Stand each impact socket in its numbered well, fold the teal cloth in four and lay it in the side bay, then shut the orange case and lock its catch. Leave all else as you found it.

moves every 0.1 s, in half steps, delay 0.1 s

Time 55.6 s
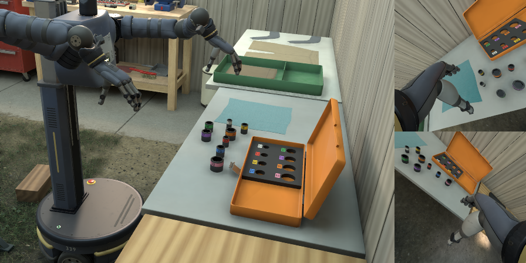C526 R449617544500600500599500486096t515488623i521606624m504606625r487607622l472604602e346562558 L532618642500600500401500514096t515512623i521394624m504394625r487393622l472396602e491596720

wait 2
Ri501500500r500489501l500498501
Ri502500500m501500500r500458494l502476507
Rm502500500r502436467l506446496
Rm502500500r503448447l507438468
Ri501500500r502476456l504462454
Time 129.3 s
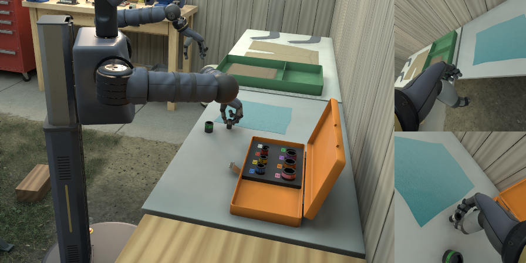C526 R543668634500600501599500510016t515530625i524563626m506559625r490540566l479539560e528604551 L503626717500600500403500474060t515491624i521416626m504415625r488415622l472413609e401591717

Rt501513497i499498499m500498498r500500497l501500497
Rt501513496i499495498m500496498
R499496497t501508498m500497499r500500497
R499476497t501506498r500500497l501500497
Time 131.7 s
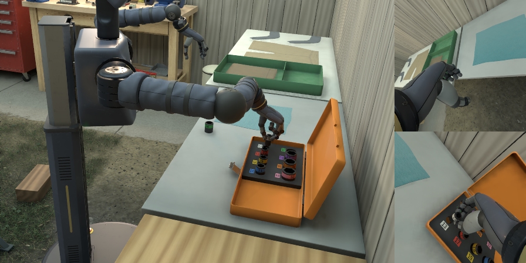C526 R576661588500600500600500510012t515533624i524564625m506557624r489543556l478542551e529600507 L503626717500600500403500474060t515491624i521416626m504415625r488415622l472413609e400592717

hold
R494504498505500496500
R491510499507500493500
R492516497506500494500
R495518497504500498500e500506500
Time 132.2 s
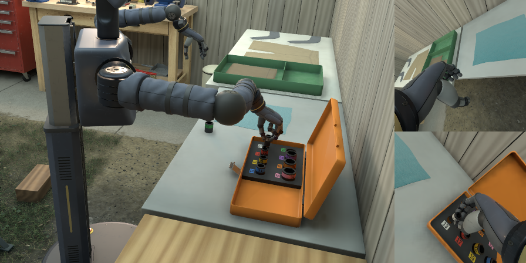C526 R575662588503600503599497510012t515533624i524564625m506557624r489543556l478542551e528601506 L503626717500600500403500474060t515491624i521416626m504415625r488415622l472413609e400592717

R497520498 Le508500503
R498518499
R498512499
hold
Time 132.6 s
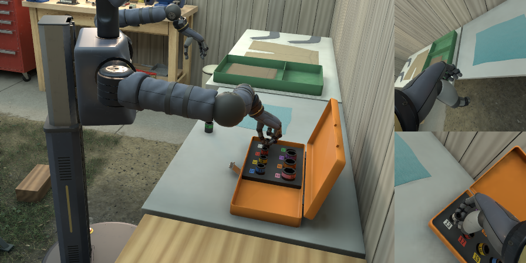C526 R575665588503600505599496510012t515533624i524564625m506557624r489543556l478542551e528602505 L503626717500600500403500474060t515491624i521416626m504415625r488415622l472413609e400591717

hold
Rt501507498i499493498
Rt500502500i500498500m500499500
Rt500499500i500501500m500501500
Rt500498500i500502500m500502500
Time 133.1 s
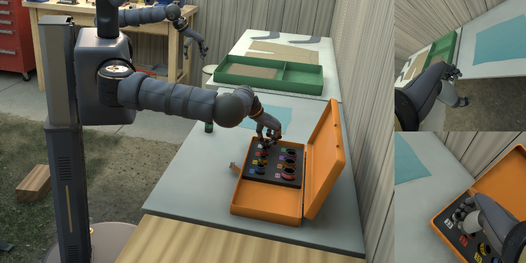C526 R575667588503600505599496510013t515532624i524564626m506557624r489543556l478542551e528602505 L503626717500600500403500474060t515491624i521416626m504415625r488415622l472413609e400591717

Rt500497500i500503500m500504500
Rt500497500i500504500m500504500
Ri500502500
Ri500500499m500504500r500499501l500499501
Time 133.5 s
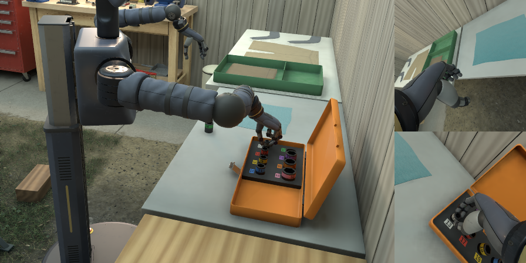C526 R575666588503600505599496510019t515529624i524567626m506560624r489543556l478542551e528602505 L503626717500600500403500474060t515491624i521416626m504415625r488415622l472413609e400591717

Rt500499500i500499500m500505501r500499502l501497503
Ri500499500r500498506l500499504
R497498498t500499500r500499504l501499503
R497478498m500501500l501499506
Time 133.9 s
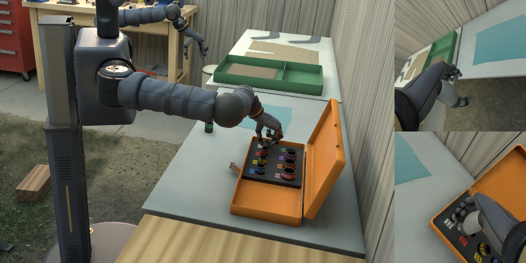C526 R575666588503600505599496510023t515528624i524567626m506566625r490541558l478540553e528602505 L503626717500600500403500474060t515491624i521416626m504415625r488415622l472413609e400591717

R494456501t500495500i500503500m500504500r501498503l501499504
R477450513t500489500i500510500m500511500r501498503l500500504
R454454529r500499503l500500502
R434474545499500502500
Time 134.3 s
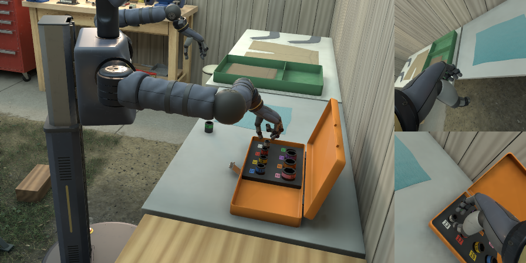C526 R573659589504600505599496510032t515523624i524570626m506570625r490539563l479539558e528599505 L503626717500600500403500474060t515491624i521416626m504415625r488415622l472413609e400591717

R423492554r500501501
R416502557496500502500r500501501e512500561
R416504557r500501501e511496570
R418504558
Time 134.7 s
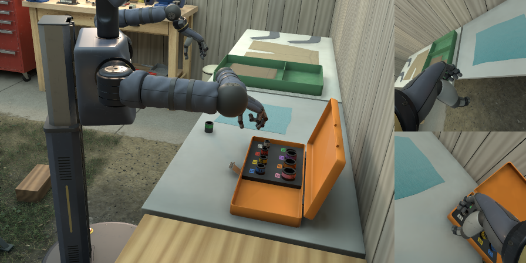C526 R559655599503600504599497510045t514517624i524577626m506577625r490539565l478539560e530598515 L503626717500600500403500474060t515491624i521416626m504415625r488415622l472413609e400592717

R415502559499500502500r500500501
R415502559498500503500
R417504555
R421504553498500503500e493506579
